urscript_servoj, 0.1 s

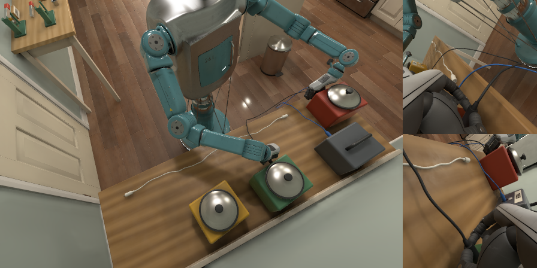R joints 55 19 -44 68 67 -64 -64, 598 -102 29, 29 -3 -96, 11 99 0, 2, tips 18 34 106, 19 57 107, 7 45 63. L joints 52 42 -37 62 94 -88 -112, 523 316 30, 26 -11 -96, 36 93 -1, 1, tips 23 -35 106, 18 -57 108, 6 -45 62. Torso joints 338. Base. Camera 629 -466 826, -37 25 -89, 64 76 -5
servoj([0.9653, 0.3329, -0.7714, 1.1803, 1.1616, -1.1218, -1.1163]) # right
rq_move(250) # right
set_thumb([0.018, 0.034, 0.106]) # right
set_index([0.019, 0.057, 0.107]) # right
set_middle([0.007, 0.045, 0.063]) # right
servoj([0.9158, 0.7295, -0.6526, 1.0735, 1.6399, -1.5409, -1.9632]) # left
rq_move(252) # left
set_thumb([0.023, -0.035, 0.106]) # left
set_index([0.018, -0.057, 0.108]) # left
set_middle([0.006, -0.045, 0.062]) # left
set_torso([0.338])
set_base([0.000, 0.000, 0.0000])

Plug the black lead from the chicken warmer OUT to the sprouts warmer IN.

servoj([0.9978, 0.3108, -0.7639, 1.0978, 1.1860, -1.1230, -1.1772]) # right
rq_move(254) # right
set_thumb([0.020, 0.054, 0.095]) # right
set_index([0.023, 0.038, 0.093]) # right
servoj([0.9142, 0.7317, -0.6513, 1.0790, 1.6412, -1.5419, -1.9564]) # left
rq_move(255) # left
set_thumb([0.023, -0.038, 0.104]) # left
set_index([0.019, -0.054, 0.106]) # left
set_base([0.000, 0.000, 0.0004])
